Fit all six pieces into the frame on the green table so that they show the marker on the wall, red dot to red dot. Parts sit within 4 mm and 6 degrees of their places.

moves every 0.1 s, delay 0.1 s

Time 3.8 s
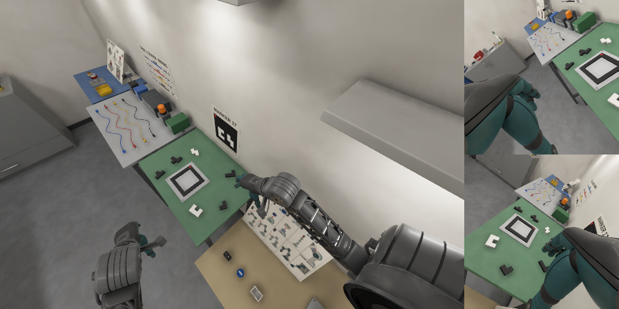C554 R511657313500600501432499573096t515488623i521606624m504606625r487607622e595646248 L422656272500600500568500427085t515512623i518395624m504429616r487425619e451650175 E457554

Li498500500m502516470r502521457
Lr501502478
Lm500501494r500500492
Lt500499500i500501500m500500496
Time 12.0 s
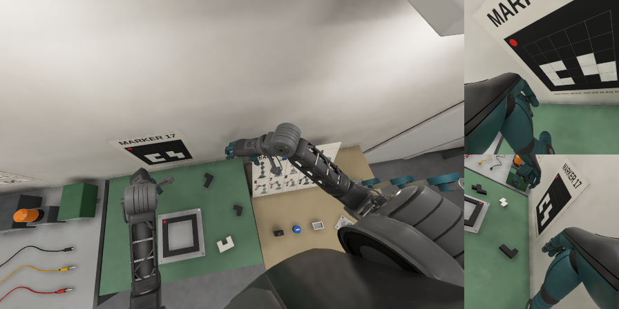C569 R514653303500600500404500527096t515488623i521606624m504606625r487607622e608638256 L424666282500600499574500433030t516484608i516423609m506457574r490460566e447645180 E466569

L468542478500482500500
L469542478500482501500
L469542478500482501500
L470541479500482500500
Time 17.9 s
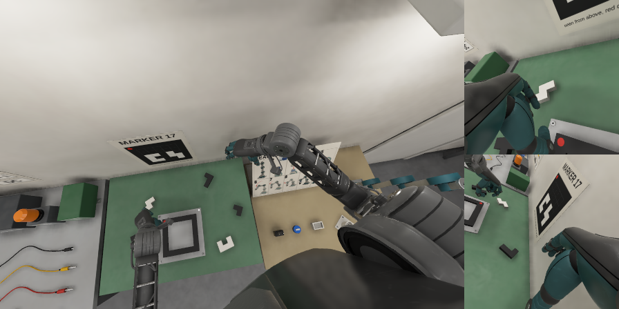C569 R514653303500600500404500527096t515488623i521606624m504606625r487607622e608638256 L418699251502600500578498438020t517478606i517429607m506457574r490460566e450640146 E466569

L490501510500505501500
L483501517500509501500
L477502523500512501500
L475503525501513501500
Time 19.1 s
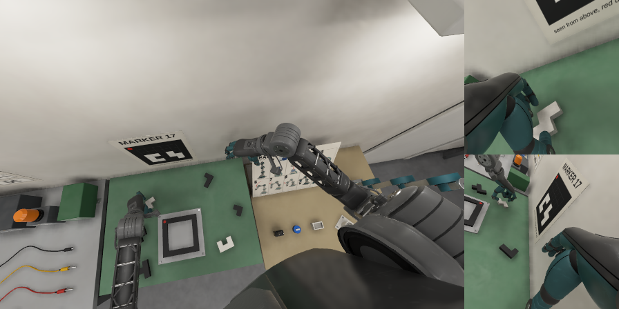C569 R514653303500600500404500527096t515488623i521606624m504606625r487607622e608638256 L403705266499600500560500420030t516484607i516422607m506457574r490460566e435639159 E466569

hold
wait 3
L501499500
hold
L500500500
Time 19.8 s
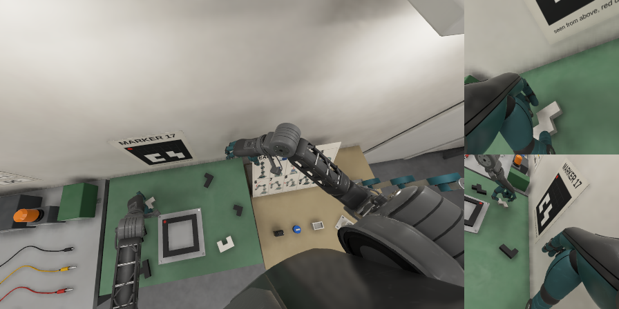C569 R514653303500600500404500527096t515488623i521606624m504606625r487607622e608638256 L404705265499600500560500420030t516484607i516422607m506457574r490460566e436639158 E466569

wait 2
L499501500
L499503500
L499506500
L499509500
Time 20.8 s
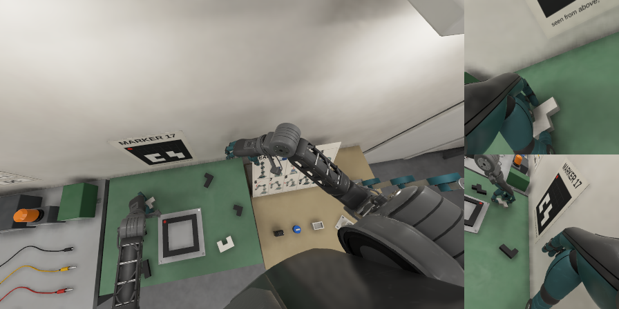C569 R514653303500600500404500527096t515488623i521606624m504606625r487607622e608638256 L403709265499600500560500420030t516484607i516422607m506457574r490460566e436639160 E466569

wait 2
Lt500498499i500502500
Lt500495499i500505500
hold
Lt500498500i500500501
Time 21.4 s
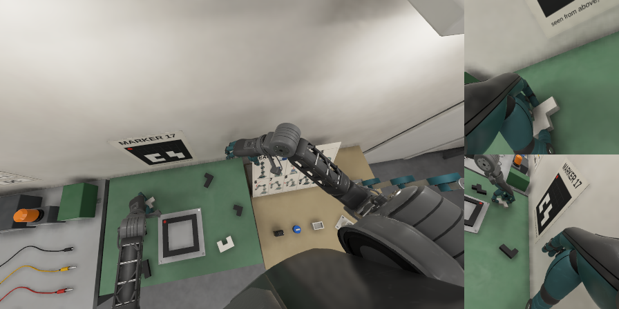C569 R514653303500600500404500527096t515488623i521606624m504606625r487607622e608638256 L403709265499600500560500420026t516481606i516425607m506457574r490460566e436639160 E466569

Lt500498500i500501500m500500499r500500499
Lt501497500i501504499m500500497r500500497
hold
L500498500t501496499i501505499m500500497r500500497
L500493500t500496499m500500497r500500497
L500486500m500500497
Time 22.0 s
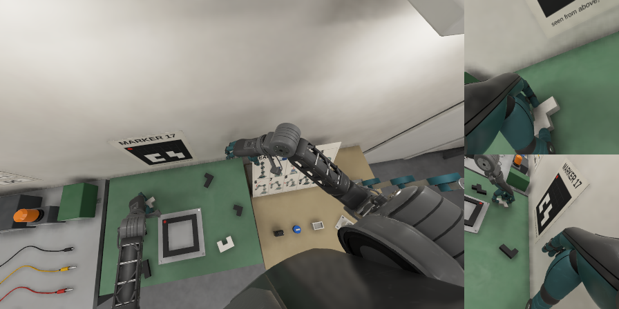C569 R514653303500600500404500527096t515488623i521606624m504606625r487607622e608638256 L403709265499600500560500420024t517480607i517426608m506457571r490460563e436639160 E466569

L500480500m500500497r500500497
L500481499m500500497
L500486500
L500493500m500500497r500499498
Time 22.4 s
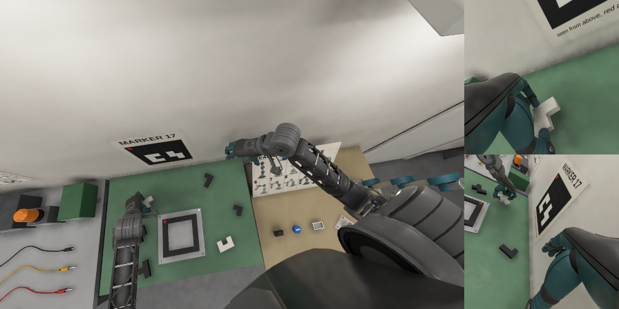C569 R514653303500600500404500527096t515488623i521606624m504606625r487607622e608638256 L403702265499600500560500420024t516480606i517426608m506456567r490460559e435638158 E466569

hold
hold
L502498498500502500500m500499499r500499499
L506497496500507500500
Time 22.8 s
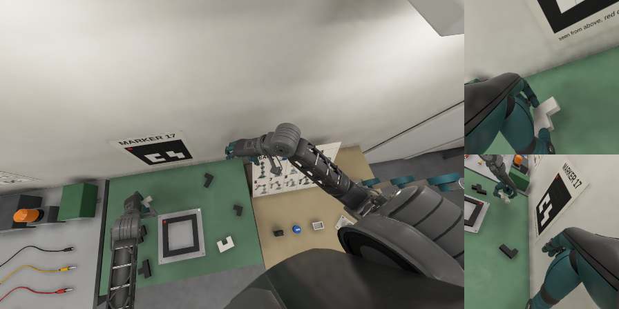C569 R514653303500600500404500527096t515488623i521606624m504606625r487607622e608638256 L403700265499600500560500420024t516480606i517426608m506456564r490459557e434638157 E466569

L514497490500516500500e482486483
L522497485500525500500
L528498480500532500500
L532499478500537499500
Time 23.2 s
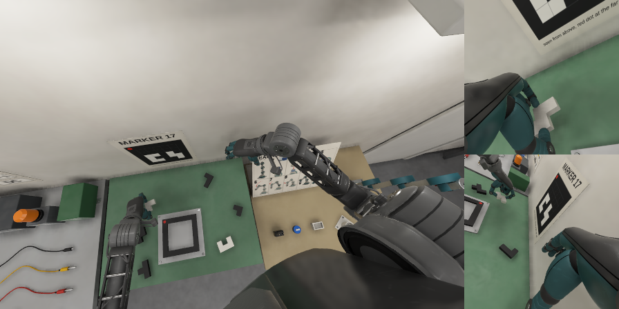C569 R514653303500600500404500527096t515488623i521606624m504606625r487607622e608638256 L409699261499600500540500408024t516480606i517426608m506455563r490458556e428632151 E466569

L534500477499539499500
L533500477499539499500
L534500477500539499500
L534500477500539499500
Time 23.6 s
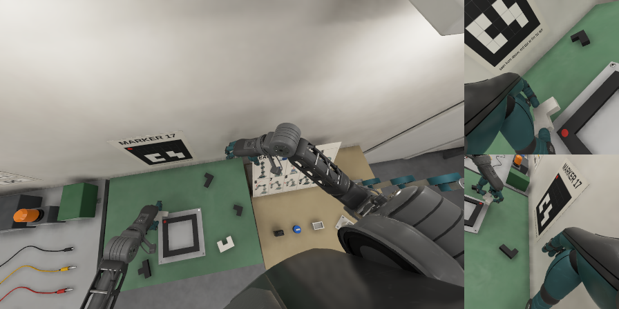C569 R514653303500600500404500527096t515488623i521606624m504606625r487607622e608638256 L423698252498600499485499401024t516480606i517426608m506455563r490458556e413618145 E466569

L534500477499539499500
L534500477499540498500
L534499478500540498500
L533500478500539499500
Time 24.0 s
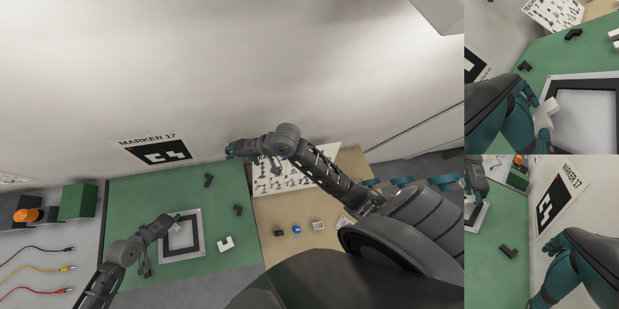C569 R514653303500600500404500527096t515488623i521606624m504606625r487607622e608638256 L437699242498600499433498426024t516480606i517426608m506455563r490458556e405610148 E466569

L532502479499536499500
L528505482499532499500
L519509488499522499500
L511513493500513499500
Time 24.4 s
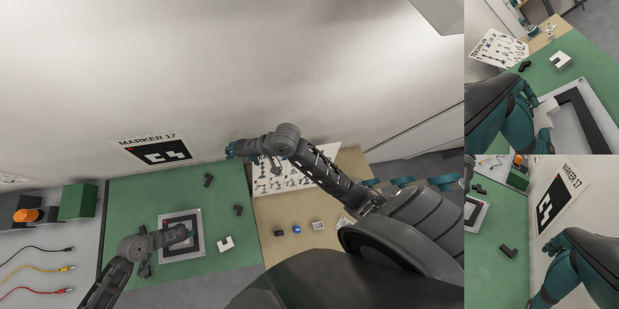C569 R514653303500600500404500527096t515488623i521606624m504606625r487607622e608638256 L451700233499600499404499471024t516480606i517426608m506455563r490458556e406613152 E466569

L505512497500506500500
L502509499
L500505500
hold
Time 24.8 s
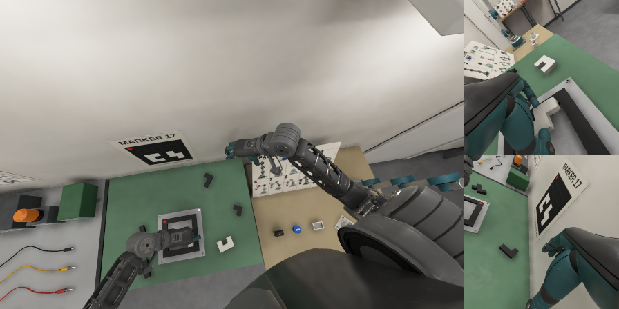C569 R514653303500600500404500527096t515488623i521606624m504606625r487607622e608638256 L453704231499600499402499482024t516480606i517426608m506455563r490458556e407616155 E466569

hold
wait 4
L499500500
L498500499
L497501498499499499500
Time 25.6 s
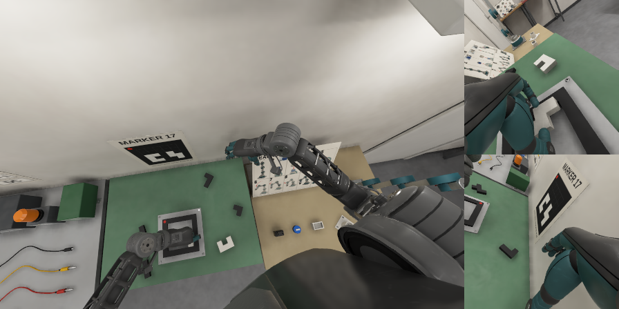C569 R514653303500600500404500527096t515488623i521606624m504606625r487607622e608638256 L453705231499600499402499482024t516480606i517426608m506455563r490458556e407616155 E466569

L498502499
L500503500500500500500
L501503500
L501504500
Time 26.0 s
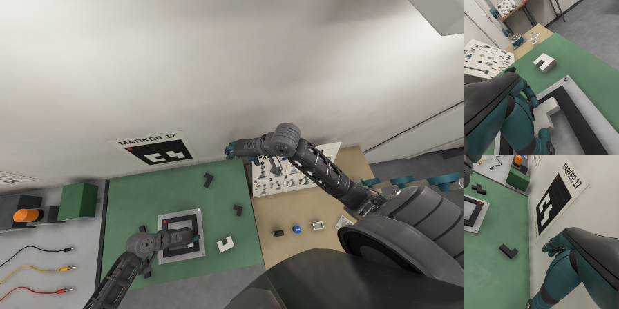C569 R514653303500600500404500527096t515488623i521606624m504606625r487607622e608638256 L453706230500600498402500481024t516480606i517426608m506455563r490458556e407616155 E466569

L500504500
L501502499
hold
L500500500
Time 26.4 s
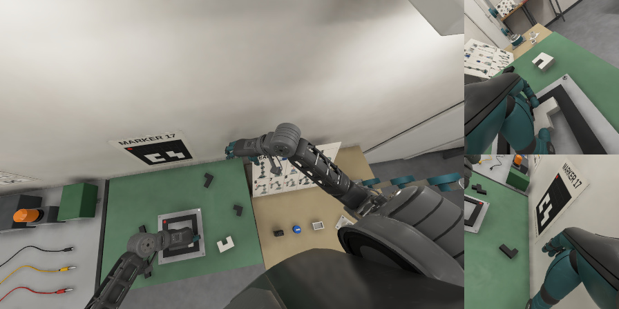C569 R514653303500600500404500527096t515488623i521606624m504606625r487607622e608638256 L453707230500600498402499481024t516480606i517426608m506455563r490458556e408617155 E466569

hold
hold
L500500500t500498499i500502499
Lt500501500i500501500
Lt500502500i500498500
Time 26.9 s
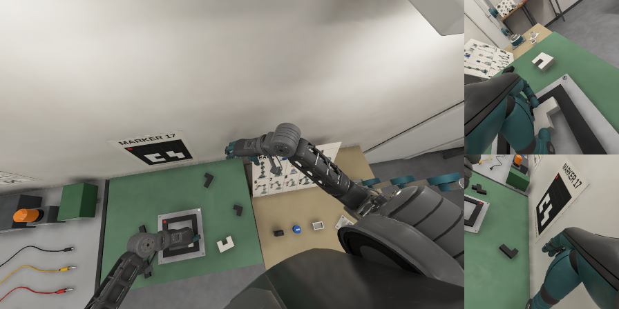C569 R514653303500600500404500527096t515488623i521606624m504606625r487607622e608638256 L453707230500600498402499481025t516480606i517426608m506455563r490458556e408617155 E466569

Lt498503500i500497500
hold
Lt500501500m500501505r500501504
L500499500m500500506r500502506
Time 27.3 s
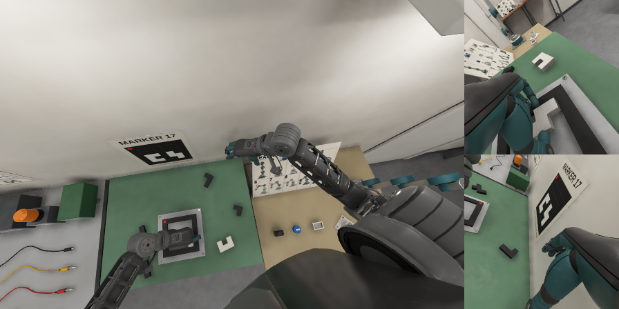C569 R514653303500600500404500527096t515488623i521606624m504606625r487607622e608638256 L453707230500600498402499481029t515483607i517423608m506456564r490458557e408617155 E466569

L500496500m500500506r500502506
L500492500m500500506r500501505
L500488500
L500487500m500500503r500500502
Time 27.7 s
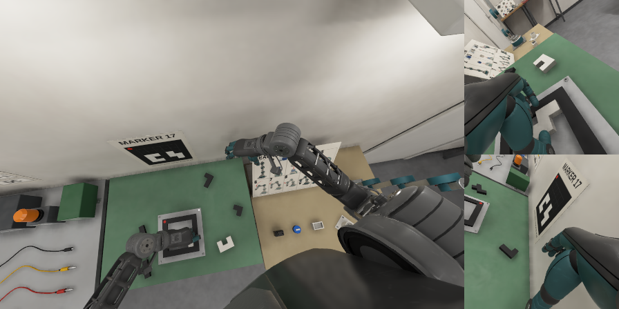C569 R514653303500600500404500527096t515488623i521606624m504606625r487607622e608638256 L453705230500600498402499481029t516483607i517423608m506456572r490460564e407616155 E466569

L499491500i499500500
L500495500r500500501
L500498500
L500499500
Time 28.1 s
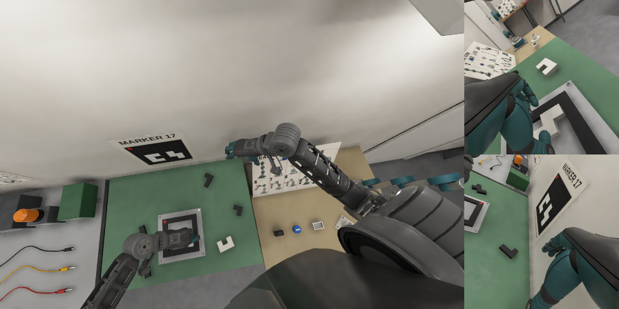C569 R514653303500600500404500527096t515488623i521606624m504606625r487607622e608638256 L453701230500600498402499482029t516483607i516423608m506456574r490460566e406614154 E466569

hold
hold
L501499505500498500500t501495500i501505500
L503498512500496500500
L506497524500491500500i501505500
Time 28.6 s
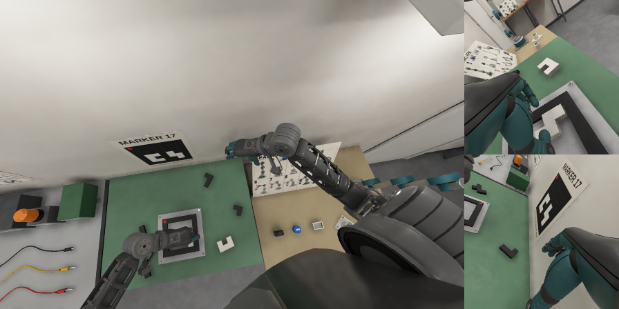C569 R514653303500600500404500527096t515488623i521606624m504606625r487607622e608638256 L453701231500600498402499479025t516481607i516426608m506456574r490460566e406615154 E466569

L508497536500486500500t500498500i500505500
L510498546501483501500t500498500i500504500
L512499551501482501500i500503500
L512500552500481500500t501497500
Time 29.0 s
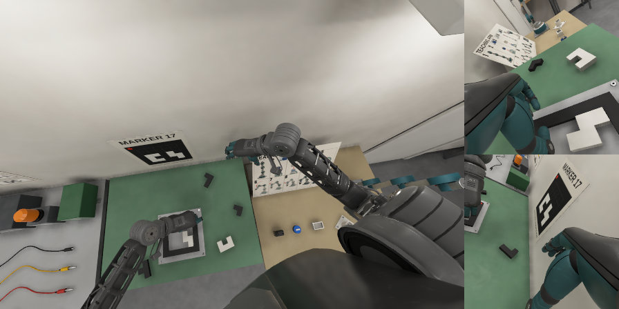C569 R514653303500600500404500527096t515488623i521606624m504606625r487607622e608638256 L457700248499600499409499459018t516477607i517431608m506456574r490460566e409621161 E466569

L512499553501480500500t500500499i500502499
L512499553501480501500t500498499i500504499m500500498r500499498
L512499553501480501500t500500499i500501500m500500501r500499500
L512499553501480500500t500497499i500502499m500500499r500500499
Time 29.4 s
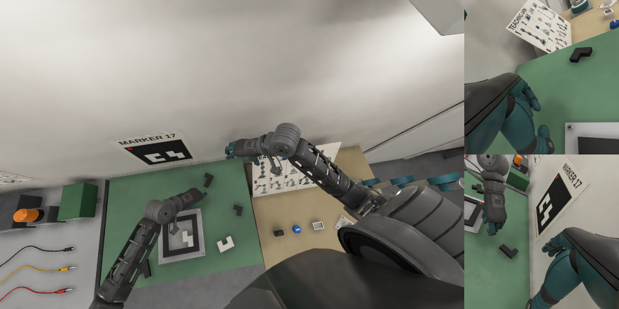C569 R514653303500600500404500527096t515488623i521606624m504606625r487607622e608638256 L462700271500600499425499434015t517475606i517434607m506456573r490460565e417629174 E466569

L512500552501480500500t501499501i500498501m500500501r500500501
L511501550501481501500m500500501
L510503545501483501500t500500501r500500501
L508508534501487501500
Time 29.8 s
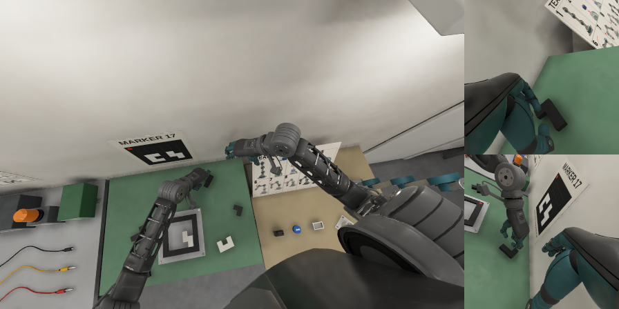C569 R514653303500600500404500527096t515488623i521606624m504606625r487607622e608638256 L467700294500600499447499415014t518474607i517433608m506456574r490459566e428636188 E466569

L505512521501492501500
L502512510
L500509503500499500500
L499505500
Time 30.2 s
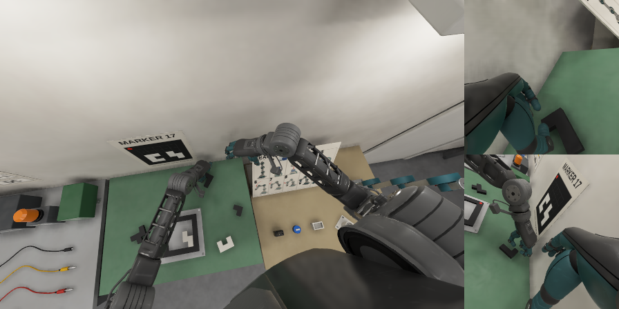C569 R514653303500600500404500527096t515488623i521606624m504606625r487607622e608638256 L469705302500600500456499410014t517473607i517432608m506456574r490460566e436638196 E466569

hold
hold
hold
L500502499
L500505499
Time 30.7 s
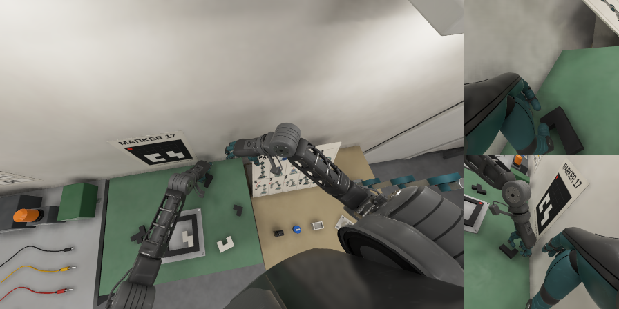C569 R514653303500600500404500527096t515488623i521606624m504606625r487607622e608638256 L469706302500600500456499410014t517473607i517432608m506456574r490460566e436638197 E466569

L499508499
L500510500
L500509500
L500506500
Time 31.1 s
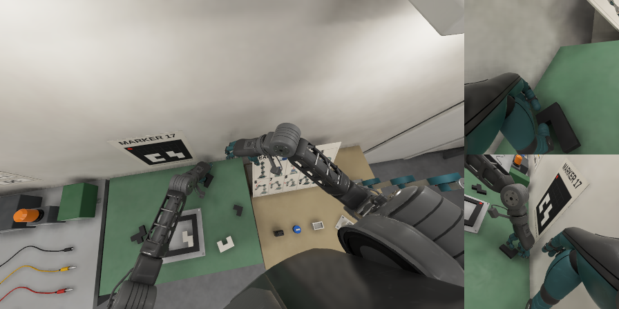C569 R514653303500600500404500527096t515488623i521606624m504606625r487607622e608638256 L469709301500600499456499410014t517473607i517432608m506456574r490460566e437638197 E466569

hold
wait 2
Lt500495500i500505500
hold
Li500505500
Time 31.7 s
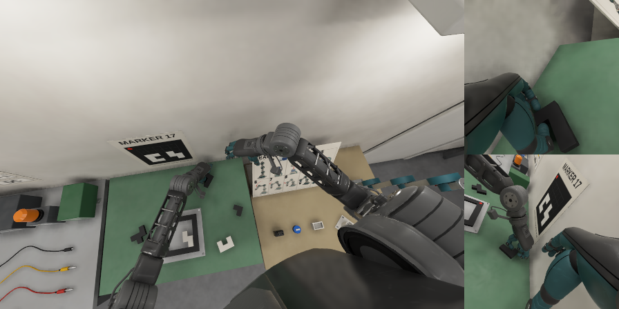C569 R514653303500600500404500527096t515488623i521606624m504606625r487607622e608638256 L469710301500600499456499410013t517472607i517433608m506456574r490460566e438639197 E466569

Lt500501499i500501499
Lt500500499i500503498m500500499r500500499
Lt501498498i501504497m500500497r500500497
L500498500
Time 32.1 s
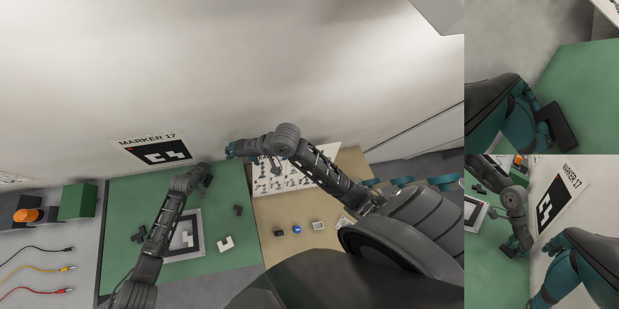C569 R514653303500600500404500527096t515488623i521606624m504606625r487607622e608638256 L469710301500600499456499410010t517471606i518436608m506456574r490460566e438639197 E466569

L500494500t501496499i501504499m500500497r500500497
L500488500t500497499m500500497r500500497
L500481500m500500497
L500480500i500505499m500500497r500500497
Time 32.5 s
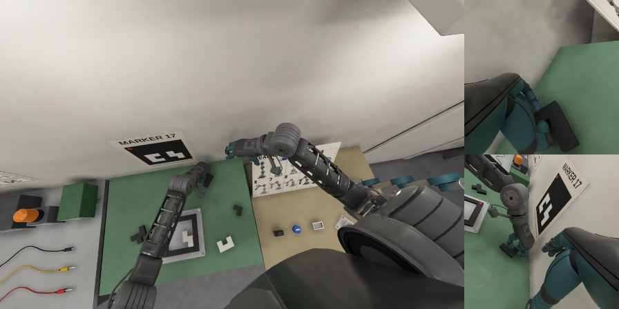C569 R514653303500600500404500527096t515488623i521606624m504606625r487607622e608638256 L469708301500600499456499410008t518470606i518437608m506456570r490459562e437638196 E466569

L500485500
L500491500i501505498m500500497r500499497
hold
hold
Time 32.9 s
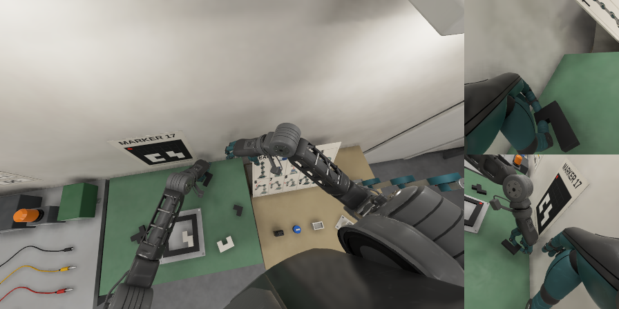C569 R514653303500600500404500527096t515488623i521606624m504606625r487607622e608638256 L469701301500600500456499410008t518470606i518437608m506456567r490459558e435638196 E466569

Lm500499498r500499499
hold
L499499498
L498497496500499500500
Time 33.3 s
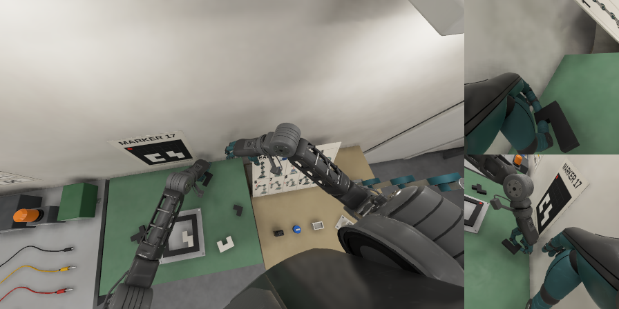C569 R514653303500600500404500527096t515488623i521606624m504606625r487607622e608638256 L469701301500600499456499410008t518470606i518437608m506455564r490458557e435638196 E466569

L495495487500496500500
L491495476500492500500
L486497463500488500500
L483499455500486499500
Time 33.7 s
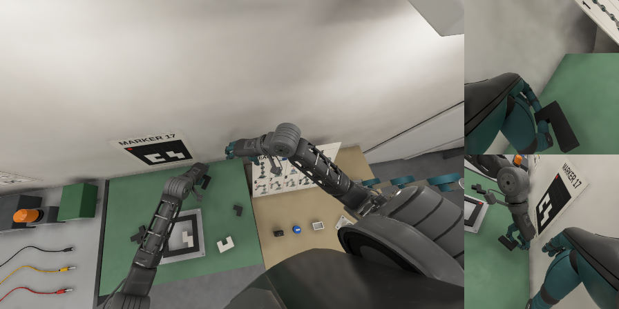C569 R514653303500600500404500527096t515488623i521606624m504606625r487607622e608638256 L467699296500600500462499408008t518470606i518437608m506455564r490458557e433639189 E466569

L481500452500485499500
L481501451500484499500
L481501451500484499500
L481501450500484499500
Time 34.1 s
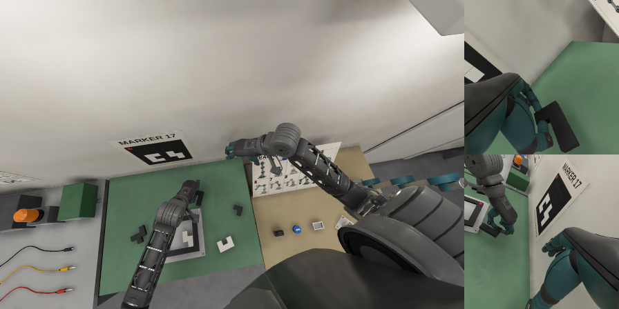C569 R514653303500600500404500527096t515488623i521606624m504606625r487607622e608638256 L459699275501600500483500401008t518470606i518437608m506455564r490458557e432638165 E466569

L481501451500484500500
L482502453500485500500e511485451
L485505460499487499500
L489509471499491500500
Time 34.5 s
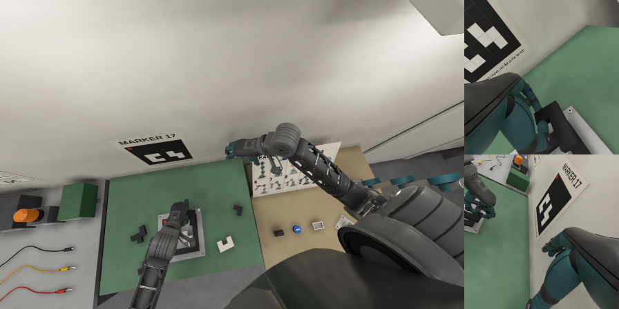C569 R514653303500600500404500527096t515488623i521606624m504606625r487607622e608638256 L451699254502600501507501400008t518470606i518437608m506455564r490458557e435633142 E466569

L493510483500494500500
L497509493
L499507498
hold
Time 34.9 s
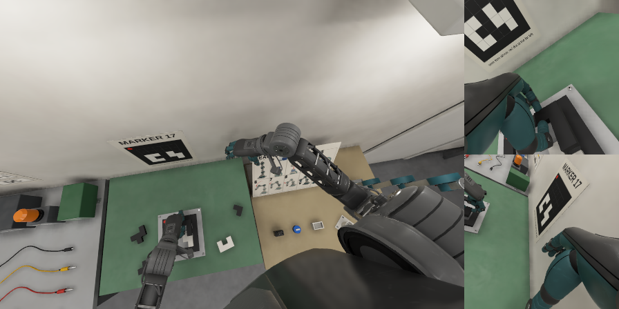C569 R514653303500600500404500527096t515488623i521606624m504606625r487607622e608638256 L448703245503600501517501401008t518470606i518437608m506455564r490458557e438630135 E466569

hold
hold
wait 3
L500501500500500501500
L500503500
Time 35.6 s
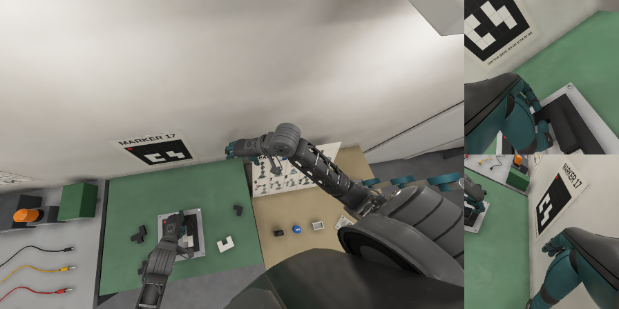C569 R514653303500600500404500527096t515488623i521606624m504606625r487607622e608638256 L448703245502600501516501401008t518470606i518437608m506455564r490458557e438630135 E466569

L500505500499500501500
L499505500
L499504500
L499503498
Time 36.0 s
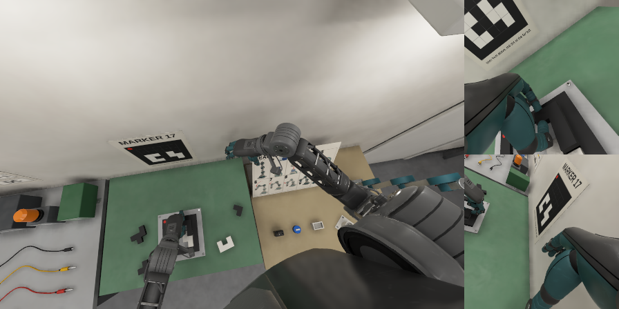C569 R514653303500600500404500527096t515488623i521606624m504606625r487607622e608638256 L447705245501600500516500401008t518470606i518437608m506455564r490458557e438631135 E466569

L499503498
L499504499
L500504500
hold
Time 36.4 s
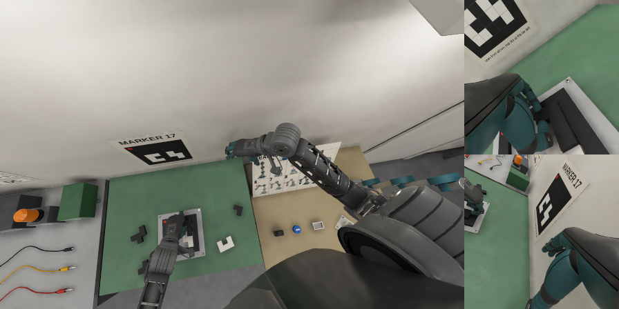C569 R514653303500600500404500527096t515488623i521606624m504606625r487607622e608638256 L447707245501600500517500401008t518470606i518437608m506455564r490458557e439631135 E466569

L500501501
L500500501
hold
hold
hold
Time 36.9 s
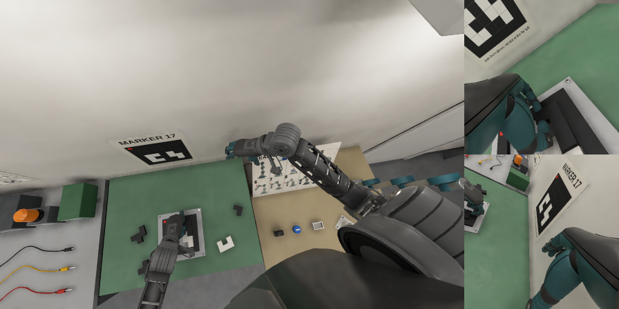C569 R514653303500600500404500527096t515488623i521606624m504606625r487607622e608638256 L447707245501600500516500401008t518470606i518437608m506455564r490458557e439631136 E466569

Lt499499500i500503499
Lt500499500i500501500
Lt500502500i500498500
Lt500503501i500497500
Lt500502500
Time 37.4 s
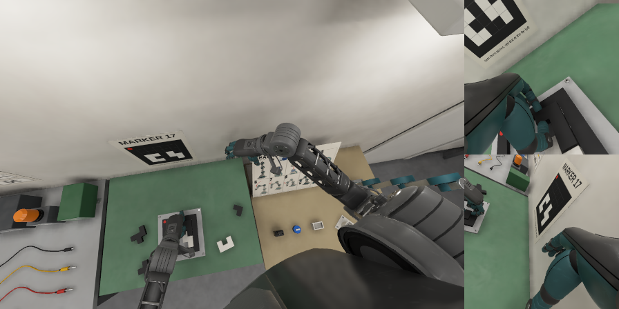C569 R514653303500600500404500527096t515488623i521606624m504606625r487607622e608638256 L447707245501600500516500401010t518470607i518436609m506455564r490458557e439631136 E466569

Li500499500
L500499500t500501499
L500496500
L500492500t500499500m500501503r500501502
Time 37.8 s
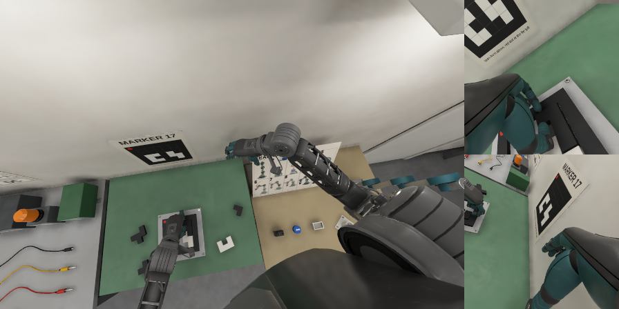C569 R514653303500600500404500527096t515488623i521606624m504606625r487607622e608638256 L447707245501600500516500401013t518472607i518434609m506455564r490458557e439631136 E466569

L500488500t500499500i500500499m500501506r500501505
L500488499m500501507r500501505
L500491500m500500506r500501506
L500494500m500500504
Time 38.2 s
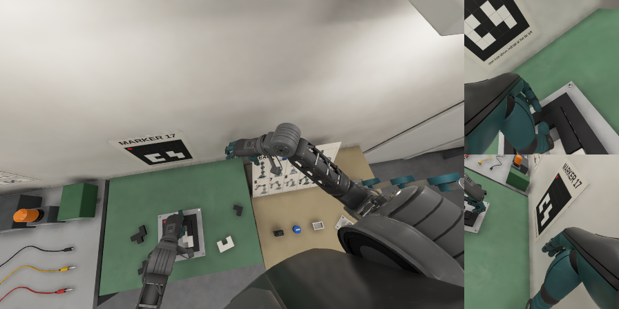C569 R514653303500600500404500527096t515488623i521606624m504606625r487607622e608638256 L447703245501600500517500401011t518472606i518434608m506457569r490459561e438630135 E466569

Lm500500503r500501503
Lr500500502
hold
hold
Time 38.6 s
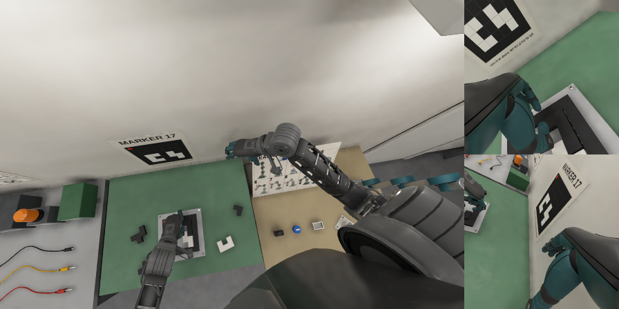C569 R514653303500600500404500527096t515488623i521606624m504606625r487607622e608638256 L447701245501600500516500401011t518472606i518434608m506457574r490460566e437629134 E466569

L503499498500499500500t499502500i499498500
L509498496
L520497490500497500500
L529497485500495500500
L538499481500495500500
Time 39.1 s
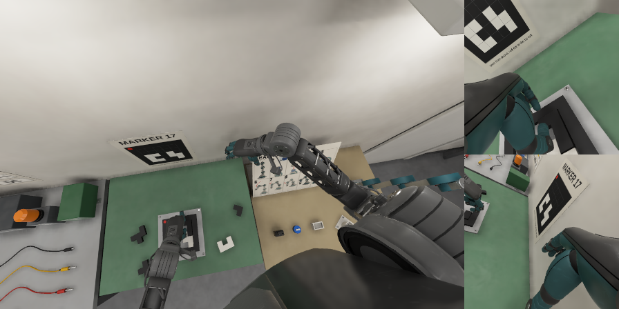C569 R514653303500600500404500527096t515488623i521606624m504606625r487607622e608638256 L451700243501600500519500402014t517473606i517432608m506457574r490460566e441630132 E466569

L542500480500494501500
L543500480500494501500
L544500479499494500500
L544500479499494500500e545488485
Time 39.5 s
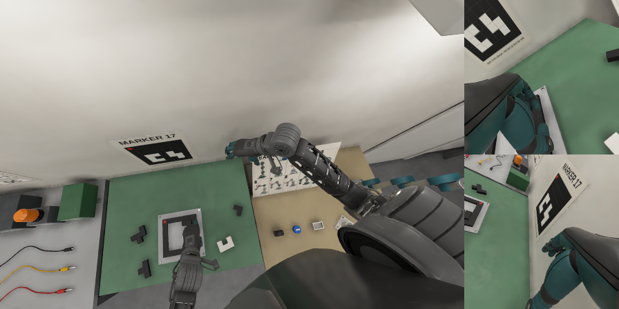C569 R514653303500600500404500527096t515488623i521606624m504606625r487607622e608638256 L469700234501600500527500404014t517473606i517432608m506457574r490460566e460629124 E466569

L543500479500494501500e544485486
L541502480500494501500e542484488
L537504482500495501500
L526508488500496500500
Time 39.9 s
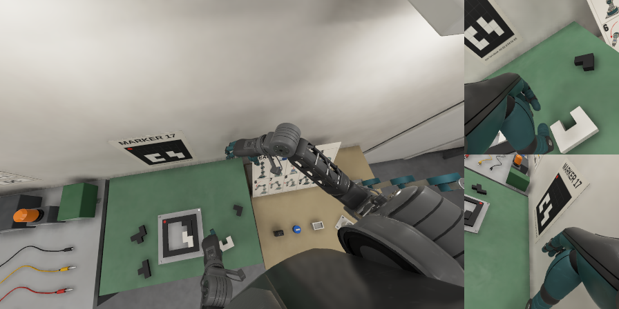C569 R514653303500600500404500527096t515488623i521606624m504606625r487607622e608638256 L488700225500600500536500407014t517473606i517432608m506457574r490460566e479623118 E466569

L516512493
L507511497500499500500
L502508499
L500505499
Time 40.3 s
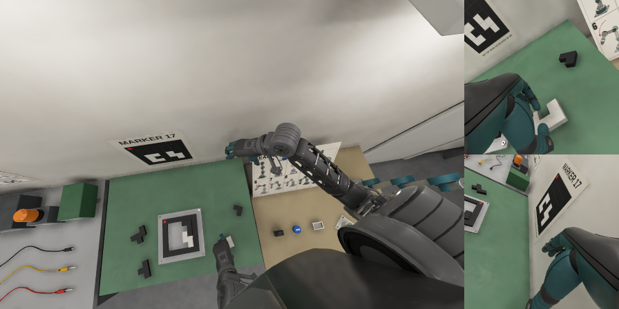C569 R514653303500600500404500527096t515488623i521606624m504606625r487607622e608638256 L496704221500600500539500408014t517473606i517432608m506457574r490460566e487620117 E466569

hold
hold
L499502500
L499504500
